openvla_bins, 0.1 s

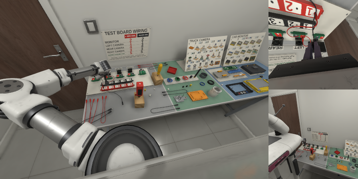R -267 -105 747, -40 12 91, -76 51 -40, 8. Base. Head -11 52. Camera 653, 0 -61 -79

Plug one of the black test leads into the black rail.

128 135 137 130 127 129 0 128 128 128 128 128
